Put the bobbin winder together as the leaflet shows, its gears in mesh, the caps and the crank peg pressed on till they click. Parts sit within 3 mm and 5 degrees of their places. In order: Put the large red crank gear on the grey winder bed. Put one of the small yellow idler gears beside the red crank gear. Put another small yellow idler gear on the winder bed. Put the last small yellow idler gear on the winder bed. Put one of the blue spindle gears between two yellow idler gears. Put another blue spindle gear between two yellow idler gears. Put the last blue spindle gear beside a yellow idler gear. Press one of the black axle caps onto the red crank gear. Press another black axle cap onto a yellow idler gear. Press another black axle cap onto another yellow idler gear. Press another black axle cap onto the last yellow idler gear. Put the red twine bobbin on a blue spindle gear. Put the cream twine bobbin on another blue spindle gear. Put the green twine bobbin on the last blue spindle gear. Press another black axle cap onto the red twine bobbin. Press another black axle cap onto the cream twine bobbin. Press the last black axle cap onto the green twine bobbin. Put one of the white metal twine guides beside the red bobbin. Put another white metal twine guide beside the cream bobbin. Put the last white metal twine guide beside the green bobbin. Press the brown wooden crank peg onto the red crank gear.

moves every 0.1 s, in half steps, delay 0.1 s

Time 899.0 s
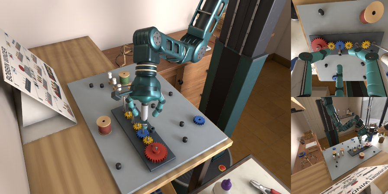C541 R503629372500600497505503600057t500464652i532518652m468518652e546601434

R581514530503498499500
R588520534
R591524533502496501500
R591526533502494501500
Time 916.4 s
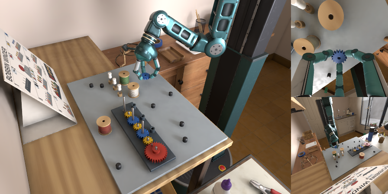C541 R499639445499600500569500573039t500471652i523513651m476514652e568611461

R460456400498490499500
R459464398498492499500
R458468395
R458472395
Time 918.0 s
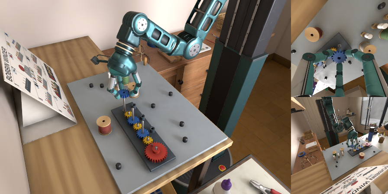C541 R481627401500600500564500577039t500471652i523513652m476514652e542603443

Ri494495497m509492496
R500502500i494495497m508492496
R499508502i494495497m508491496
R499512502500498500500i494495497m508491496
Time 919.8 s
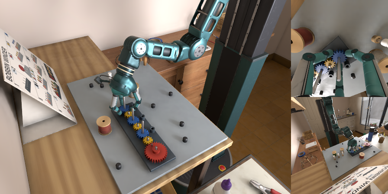C541 R481648401500600500563500578039t500471652i523513652m476514652e548606447

Ri501501500m499500500
Rt500498500i501501500m499501500
Rt500498500i502501500m498501500
Rt500497500i503501500m498501500
Rm498501500
Ri503502500m498501500
Rm498501500
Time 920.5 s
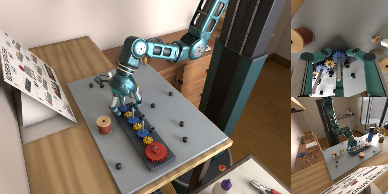C541 R481648401500600500563500578048t500467653i527516652m472516652e548606447

Ri502501500
R500484500
R500456500
R500432500
R500426500
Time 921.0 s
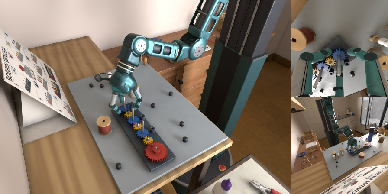C541 R481642401500600500563500578050t500467652i529517652m471517652e546605446

R500442500
R500472500
hold
hold
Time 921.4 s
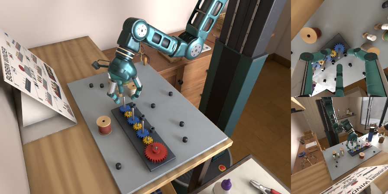C541 R481632401500600500563500578050t500466652i529517652m471517652e544604444

hold
hold
R515484507500494500500t500506500i496498500m505497500
R534474513500486500500t500510500i491495500m509495500
R557494519500476500500t500509498i489494497m511494497
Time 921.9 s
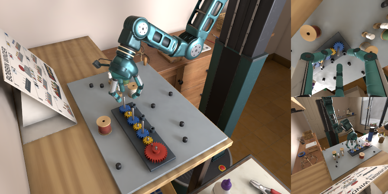C541 R484629402500600500559500580041t500472653i525515652m475514652e545604445

R576526526500468500500t500501500i499500500m501500500
R586546528500464500500t500502501i499499501m501499501
R582552528501464498500t500509497i489494496m511494496
R571554523501468498500t500501500i500500501m501500500
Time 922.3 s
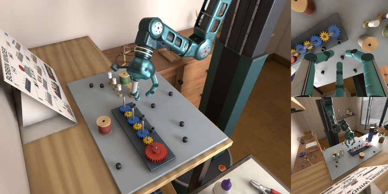C541 R501637408500600500538500593028t500478652i519511651m481511652e559609453

R557550519501474498500t500499501i501501501m499501501
R536538512500484500500t500496502
R515526505
R504514502
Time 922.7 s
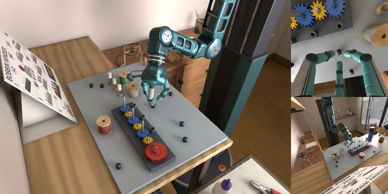C541 R509645411499600500526500597030t500477653i520512652m480511652e568611458

hold
hold
hold
hold
R500516500500498500500
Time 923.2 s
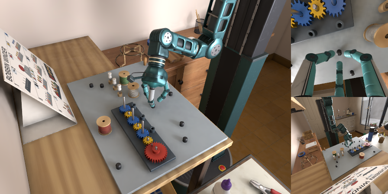C541 R509646411500600500526500597030t500477653i520512652m480512653e568611458

R501532498
R501530498
R500516500
R500506500
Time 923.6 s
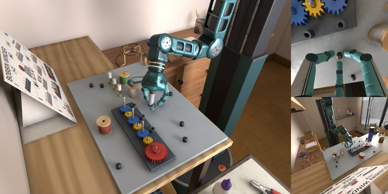C541 R509651411500600500525500597030t500477653i520512652m480512653e569611459

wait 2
Rt500503500i498499500m503499500
Rt500509500i493496500m507496500
Rt500505500i497498500m503498500
Rt500505498i494496497m506496497
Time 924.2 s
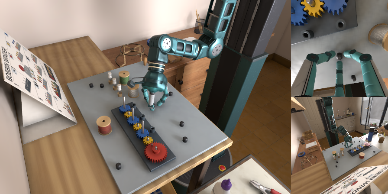C541 R509651411500600500525500597021t500482653i517510653m484509653e569611459

Rt500502500i498499500m502499500
Rt500504500i497498500m503498500
Rt500499500i501501500m499500500
Rt500502498i497498497m504498497
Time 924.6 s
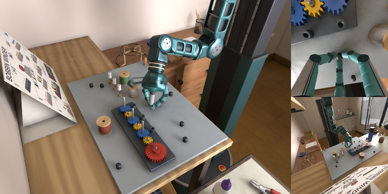C541 R509651410500600500525500597015t500485653i514508652m486508652e569611459

Rt500505496i493496495m508496495
Rt500507497i491495496m509495496
R499496497
R500476485i493496497
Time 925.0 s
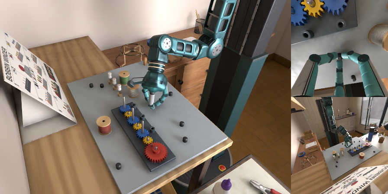C541 R509651410500600500525500597013t500485651i513507651m488507651e569611459

R500452467500498500500
R500444436501494498500
R499450411501494498500
R498454398
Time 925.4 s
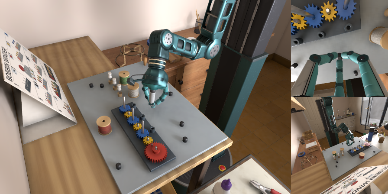C541 R510642401500600501522499597013t500485651i513507651m488507651e561610452

R499456396498498499500
R500456394
R502460393
R501464393500502500500
